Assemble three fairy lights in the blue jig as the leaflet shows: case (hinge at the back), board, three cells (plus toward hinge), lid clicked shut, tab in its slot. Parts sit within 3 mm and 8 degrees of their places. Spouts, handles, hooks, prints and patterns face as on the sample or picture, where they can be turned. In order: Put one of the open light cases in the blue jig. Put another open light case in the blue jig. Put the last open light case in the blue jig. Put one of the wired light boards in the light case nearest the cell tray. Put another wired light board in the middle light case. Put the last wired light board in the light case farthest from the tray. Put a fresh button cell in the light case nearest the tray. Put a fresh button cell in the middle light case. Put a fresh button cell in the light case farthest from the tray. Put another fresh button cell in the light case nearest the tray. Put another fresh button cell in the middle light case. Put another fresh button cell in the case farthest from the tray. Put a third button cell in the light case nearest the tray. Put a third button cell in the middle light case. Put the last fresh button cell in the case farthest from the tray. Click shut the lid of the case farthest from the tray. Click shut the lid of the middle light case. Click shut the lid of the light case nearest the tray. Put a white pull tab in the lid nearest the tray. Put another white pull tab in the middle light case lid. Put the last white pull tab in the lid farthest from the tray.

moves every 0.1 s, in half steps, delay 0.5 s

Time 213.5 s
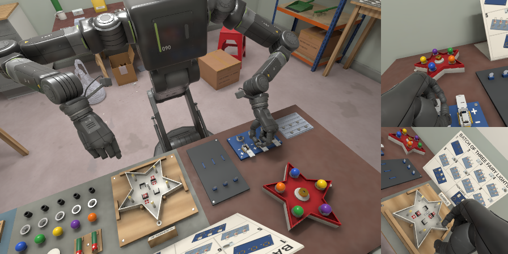C547 R432616336500600500567500425017t515524624i515569625m507543574r490540566l479539560e348565395 L549649360472589464445515582000t517462606i519446608m507457569r490459562l479460555e595605462

hold
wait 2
L493502497500502500500
L485506495
L485510495498502501500
L489512498
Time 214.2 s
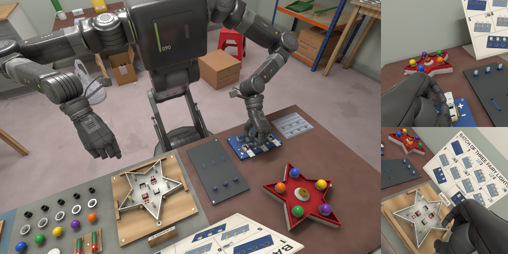C547 R432616336500600500567500425017t515524624i515569625m507543574r490540566l479539560e348565395 L543650360469588465452517586000t517462606i519446608m507457569r490459562l479460555e595606461

L494510499
L500508500
L503506501
L502506499
L500504500
L501504502
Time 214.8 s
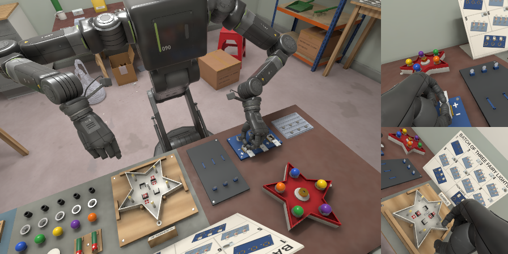C547 R432616336500600500567500425017t515524624i515569625m507543574r490540566l479539560e348565395 L540652359468588465453517586000t517462606i519446608m507457569r490459562l479460555e593608460

hold
hold
Lt500499500i500502499
Lt499500500i500501500
L502500499t500501500i500499500
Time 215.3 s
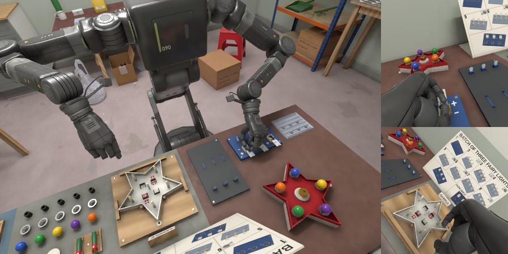C547 R432616336500600500567500425017t515524624i515569625m507543574r490540566l479539560e348565395 L540654359468588465453517586000t517462606i519446608m507457569r490459562l479460555e592609460

L503496501t500502500i500498500
L506490501
L508484502t500501500i500498500m500500501r500500501
L512482504t500499500m500500502r500500502l500500502
L516482507
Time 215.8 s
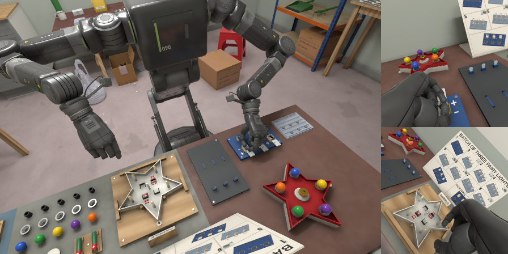C547 R431616336500600500567500425017t515524624i515569625m507543574r490540566l479539560e348565395 L540654359468588465453517586000t517462606i519446608m507457569r490459562l479460555e592609460

L515486505m500500502r500500502
L508492502m500500502r500500502l500500502
Lm500500502
Lm500500502r500500502
Lm500500502l500501501
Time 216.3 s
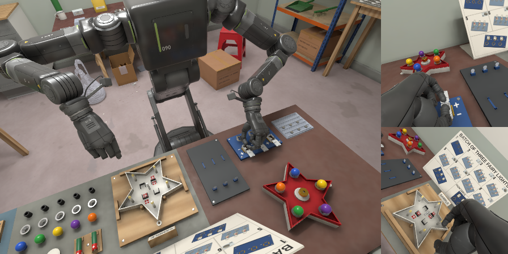C547 R432616336500600500567500425017t515524624i515569625m507543574r490540566l479539560e348565395 L542651359468588465453517586000t517463606i519443608m507457570r490459562l479460556e593608461

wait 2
L503494501500502500500t500505500i499496499
L507490503502504499500
L516488507503510498500
L524488511502518496500
L535494518504526495500
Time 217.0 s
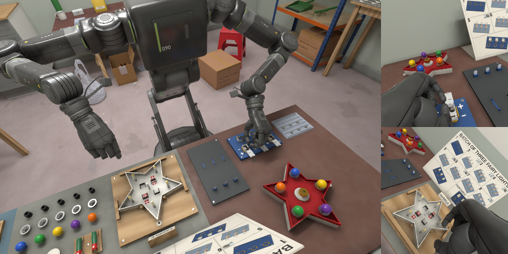C547 R432616336500600500567500425017t515524624i515569625m507543574r490540566l479539560e348565395 L543650360468588465453517586000t517463606i519443608m507457574r490459566l479461559e595606462

L543500523506532491500
L550502523506536491500e531432519
L550504523505538492500e526432515
L550504523504536491500e519438512
L548502524502536489500
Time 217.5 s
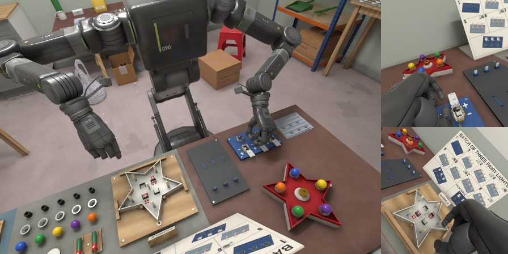C547 R432616336500600500567500425017t515524624i515569625m507543574r490540566l479539560e348565395 L547647362467589470462517591004t517467606i518439607m507457574r490459566l478461560e597602463

L545502523504536491500
L544504522502534492500
L542504521501534490500
L544504524501536490500
L545504526501540490500
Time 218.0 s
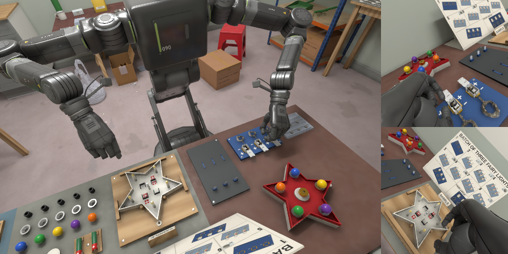C547 R432616336500600500567500425017t515524624i515569625m507543574r490540566l479539560e348565395 L560649368468593485495514599004t517467606i518439607m507457574r490459566l478461560e604585468

L544502524498540489500
L544502524496538490500
L547504525498538489500
L547506525498538489500
L547504525495538489500
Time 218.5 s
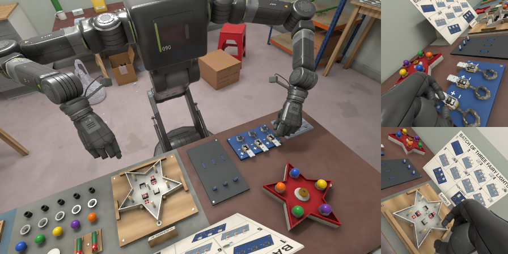C547 R432616336500600500567500425017t515524624i515569625m507543574r490540566l479539560e348565395 L572650375473596496527512595004t517467606i518439607m507457574r490459566l478461560e606579470

L547504525494538490500
L547504525495538492500
L545504526496538490500
L548504527494538490500
L545506526493536493500e499500487
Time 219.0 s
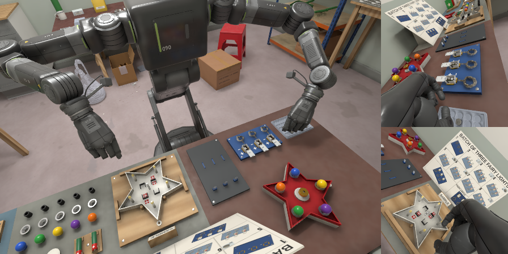C547 R432616336500600500567500425017t515524624i515569625m507543574r490540566l479539560e348565395 L585651382482598501559510580004t517467606i518439607m507457574r490459566l478461560e605581471

L541508524494532494500e499498484
L532510517496526493500
L523512514497520495500
L513512509498512497500
L505510504
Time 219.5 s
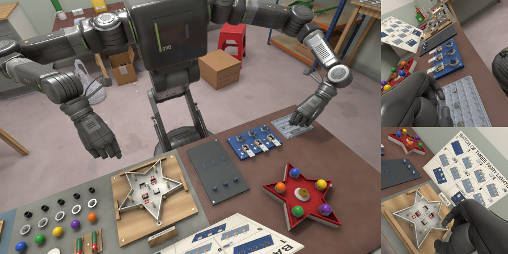C547 R432616336500600500567500425017t515524624i515569625m507543574r490540566l479539560e348565395 L598653389491600500584508554004t517467606i518439607m507457574r490459566l478461560e605583469

L503506501
L500502500
hold
hold
L499500503
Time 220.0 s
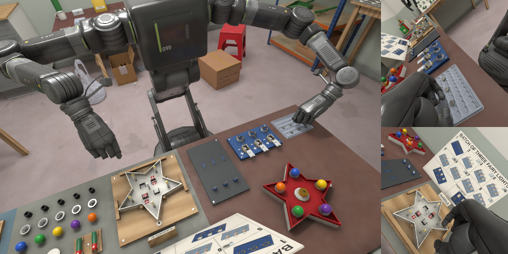C547 R432616336500600500567500425017t515524624i515569625m507543574r490540566l479539560e348566395 L604656392494600498593506537004t517467606i518439607m507457574r490459566l478461560e605583465

L496502505
L495502508
L494504509
L494506506
L496506505
L498506501
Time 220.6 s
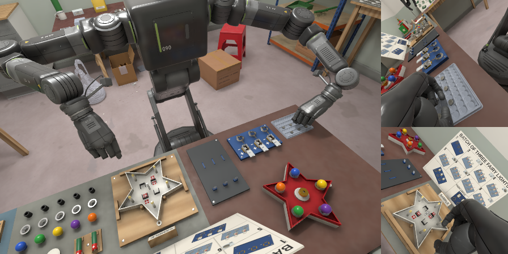C547 R432616336500600500567500425017t515524624i515569625m507543574r490540566l479539560e348566395 L604657392494600498593506537004t517467606i518439607m507457574r490459566l478461560e604584465

L498508501
hold
L500502500
hold
L500500500
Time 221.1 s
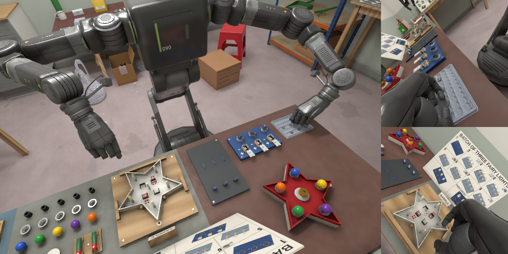C547 R432616336500600500567500425017t515524624i515569625m507543574r490540566l479539560e348566395 L603658394494600498593506537004t517467606i518439607m507457574r490459566l478461560e604584467

hold
hold
Lt500495500i500504500
hold
Li500504500
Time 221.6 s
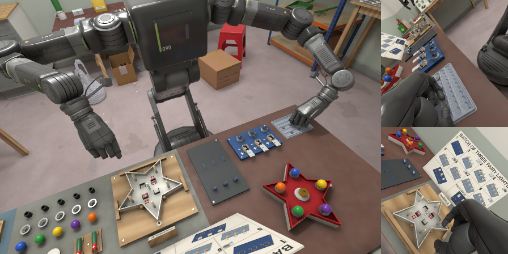C547 R432616336500600500567500425017t515524624i515569625m507543574r490540566l479539560e348566395 L603660394494600498593506537004t517467606i518439607m507457574r490459566l478461560e604585467

Lt500502500i500500501
Lt500500499i500502499m500500499r500500499l500500499
Lm500500497r500500497l501500497
Lt501498499i501503498
L500498500m500500497r500500497
L500492500m500500497r500500497l500499498
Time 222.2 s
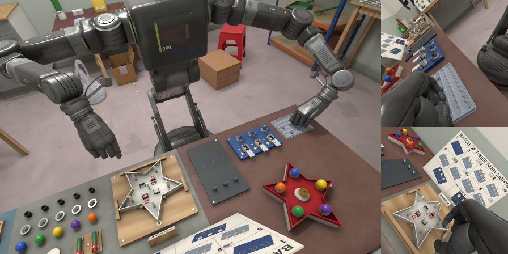C547 R432616336500600500567500425017t515524624i515569625m507543574r490540566l479539560e348566395 L603660394495600498593506537000t517464607i518442608m507457574r490459566l478461560e604585467

L500484500t500498499m500500497
L494478494503496501500i500502500r500499498l500499498
L489476486508488502500m500499498
L484480475513480506500
L479488466517474508500
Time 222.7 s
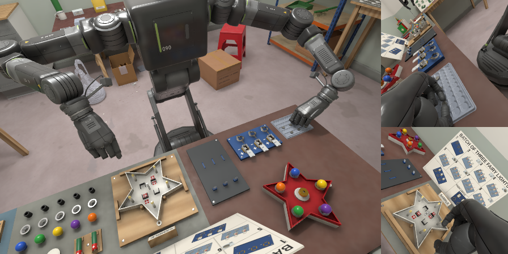C547 R432616336500600500567500425017t515524624i515569625m507543574r490540566l479539560e348566395 L603660394494600498593506537000t518465606i519443607m507457571r490459563l479461557e604585467

L474496462520470509500
L474498462520468509500
L474496462519468512500
L475496464517470513500
L476498466516470514500e494502471
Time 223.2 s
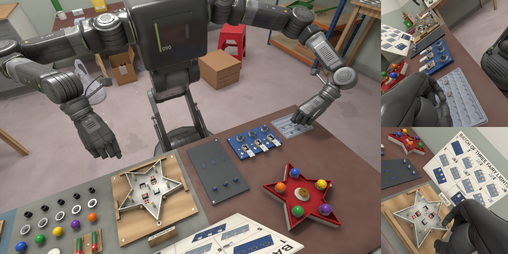C547 R432616336500600500567500425017t515524624i515569625m507543574r490540566l479539560e348566395 L600655391491600504588506547000t518465606i519443608m507456567r490459560l479460554e605583465

L475498464516470514500
L477496463514468515500
L478498464513468518500
L476498466513468518500
L476498466513470518500
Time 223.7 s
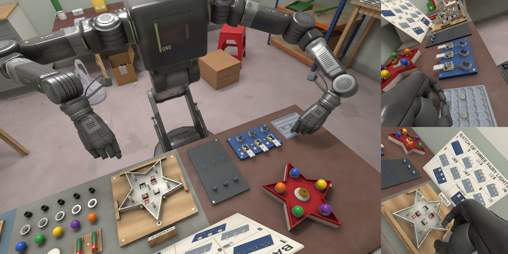C547 R432616336500600500567500425017t515524624i515569625m507543574r490540566l479539560e348566395 L594654382480596517572503569000t518465606i519443608m507456567r490459560l479460554e603585457

L477500467511472517500
L480504472508474516500
L487506482505482511500
L493508493502490506500
L498506497
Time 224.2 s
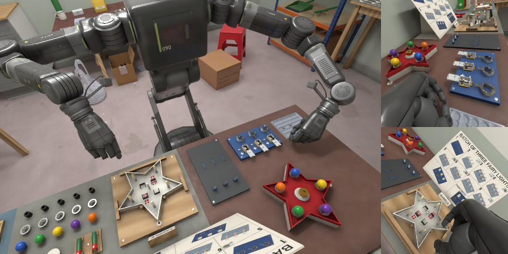C547 R432616336500600500567500425017t515524624i515569625m507543574r490540566l479539560e348565395 L586654371458588521547501588000t518465606i519443608m507456567r490459560l479460554e601587451

hold
hold
hold
hold
hold
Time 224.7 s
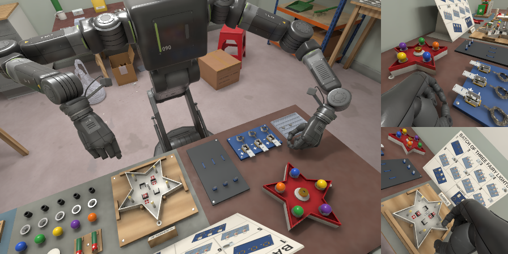C547 R432616336500600500567500425017t515524624i515569625m507543574r490540566l479539560e348565395 L582655366446582518531500595000t518465606i519443608m507456567r490459560l479460554e599590449

L497504502
L493508504
L490510504
L492508503
L492504503
L493500504
L493498504
hold
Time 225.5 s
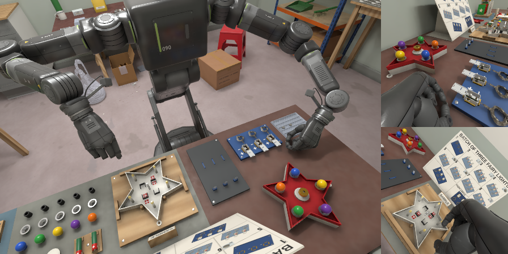C547 R432616336500600500567500425017t515524624i515569625m507543574r490540566l479539560e348565395 L581657366445582518531500595000t518465606i519443608m507456567r490459560l479460554e598591449

L497500502
L497502502
L497500502
L497498502
L498498504
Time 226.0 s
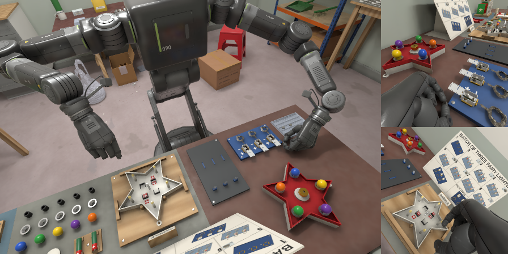C547 R432616336500600500567500425017t515524624i515569625m507543574r490540566l479539560e348565395 L579658366445582518531500595001t518465606i519443608m507456567r490459560l479460554e599592450

hold
L498500501
Li500503498r499500499
L502498499
L508496497
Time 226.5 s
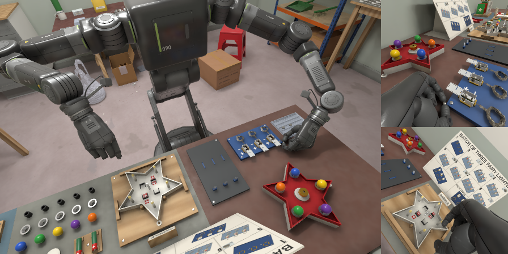C547 R432616336500600500567500425017t515524624i515569625m507543574r490540566l479539560e348565395 L578658367445582518531500595000t517465606i519443608m507456567r490459560l479460554e599592450

L514496491500502500500e495494482
L516496485500504500500
L518498479501506502500
L519500474501508502500
L518500472501508502500
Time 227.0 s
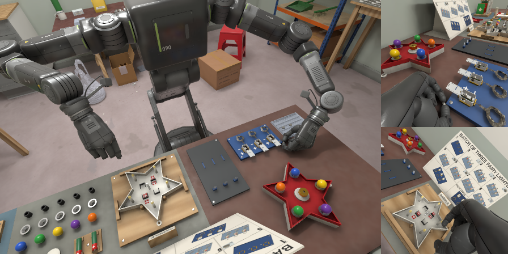C547 R432616336500600500567500425017t515524624i515569625m507543574r490540566l479539560e348565395 L578659367445582518531500595001t517465606i518443608m507456567r490459560l479460554e599592450

L516498473500508500500
L510500482500506500500
L506502491500504500500
L503502498
L503500501
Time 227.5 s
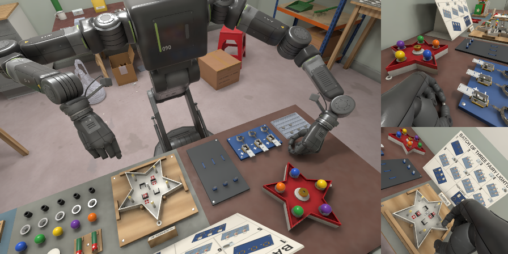C547 R432616336500600500567500425017t515524624i515569625m507543574r490540566l479539560e348565395 L583658362445581521536500593001t517465606i518443608m507456567r490459560l479460554e595593441

L501500502
hold
hold
hold
hold
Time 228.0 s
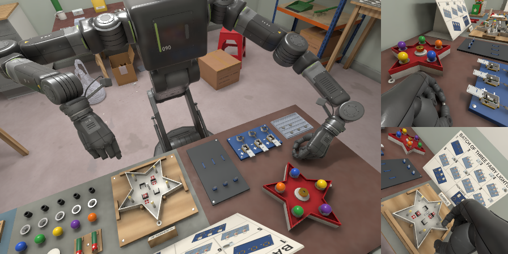C547 R432616336500600500567500425017t515524624i515569625m507543574r490540566l479539560e348565395 L585659358446581523539500592001t517465606i518443608m507456567r490459560l479460554e588594430

hold
L499498503
hold
L499498503
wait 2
Lt500499500i500501500
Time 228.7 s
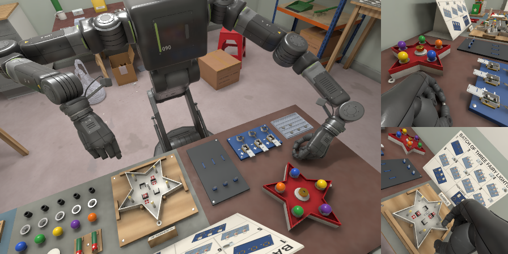C547 R432616336500600500567500425017t515524624i515569625m507543574r490540566l479539560e348565395 L585659358446581523539500592001t517465606i518443608m507456567r490459560l479460554e588594430

Lt501500500i500501500
Lt500501500i500499500
Lt500502500i500498500
hold
Li500497500m500500501r500500501l500500501
Lm500500504r500501503l500501502
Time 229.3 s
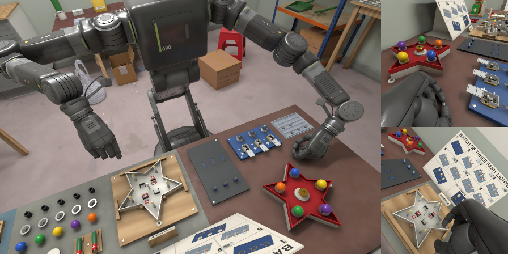C547 R432616336500600500567500425017t515524624i515569625m507543574r490540566l479539560e348565395 L585659358446581523539500592001t517465606i518443608m507456567r490459560l479460554e588594431

L499494503m500501505r500501505l501502503
L501492502500498500500m500500505l501501503
L501488502500494500500
L501488502499488498500m499500502r500500502l500500502
L502490506499482498500
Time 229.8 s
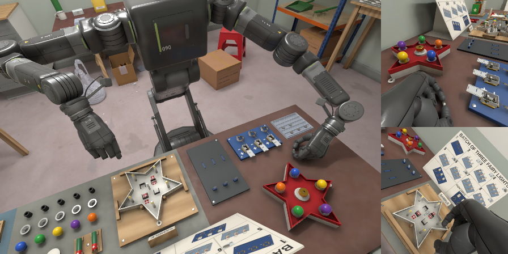C547 R432616336500600500567500425017t515524624i515569625m507543574r490540566l479539560e348565395 L585659358446581523539500592003t518467606i518441608m507456567r490459560l479460554e588594431

L503492508498474497500l500500501
L503494508498466497500
L503494508498462497500e535480567
L502496506500460496500
L502496506500460496500
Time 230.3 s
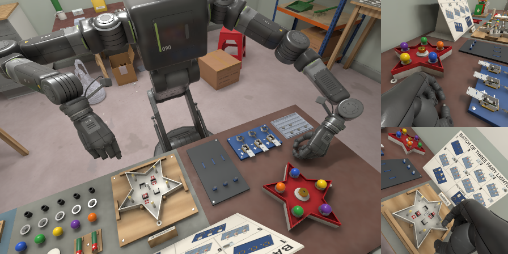C547 R432616336500600500567500425017t515524624i515569625m507543574r490540566l479539560e348565395 L585657358446581521535500594004t518467606i518439608m507456573r490460565l479461558e591593435

L502496506500462496500
L502498506501462494500
L500498504501460494500
L500496504500466496500
L499496503499478498500
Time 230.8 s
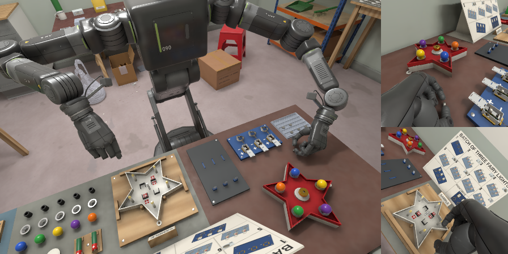C547 R432616336500600500567500425017t515524624i515569625m507543574r490540566l479539560e348566395 L586657359444583505509500600004t518467606i519439608m506457574r490460566l478461559e600589451

L500496500502484499500e504464491
L501498502502486499500
L503498501501486497500
L501500502501486497500e499458477
L494496502501488502500
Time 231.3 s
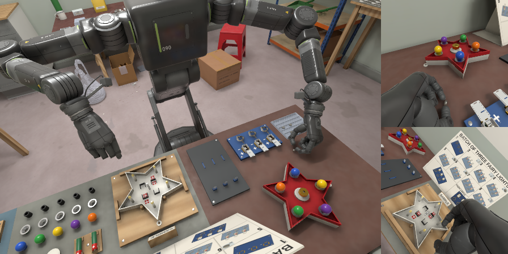C547 R432616336500600500567500425017t515524624i515569625m507543574r490540566l479539560e348566395 L586656360451586485471500596004t518467606i519439608m506457574r490460566l478461559e604580460

L493498504503484501500
L502498506501480497500
L509496504500478496500
L504498502501474497500
L501498502502466496500
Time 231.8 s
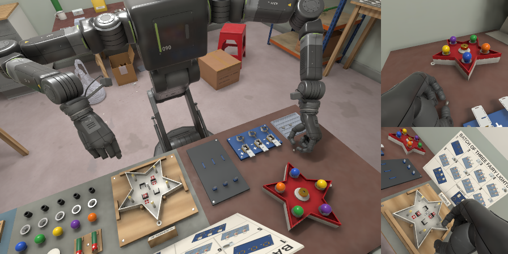C547 R432616336500600500567500425017t515524624i515569625m507543574r490540566l479539560e348566395 L587656360455587479458500591004t518467606i519439608m506457574r490460566l478461559e605570455

L502496503502462496500
L502494503502460496500
L499496503503460498500
L499498503503462498500
L499498503503464498500
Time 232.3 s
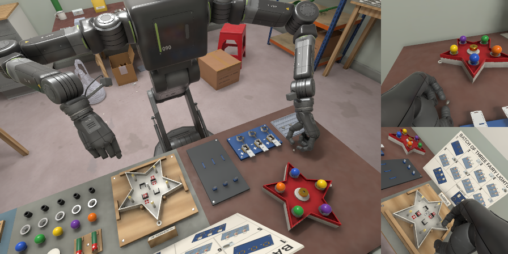C547 R432616336500600500567500425017t515524624i515569625m507543574r490540566l479539560e348566395 L586656360460588473443500582004t518467606i519439608m506457574r490460566l478461559e605579463

L499498503503468498500e494508475
L498498501503476498500
L498498501503484498500
L498500501502492499500
hold
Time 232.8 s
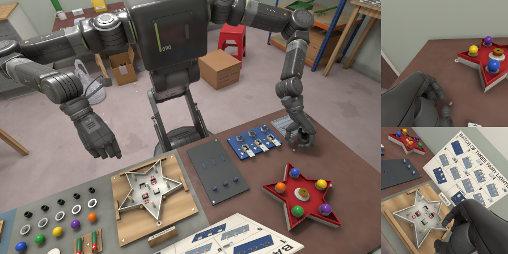C547 R432616336500600500567500425017t515524624i515569625m507543574r490540566l479539560e348566395 L587655361474589463418500557004t518467606i519439608m506457574r490460566l478461559e604586463

hold
L503498501
hold
L500498500t500497500i500502500
L497500495500498500500t500498499i500502499m500500499r500500499
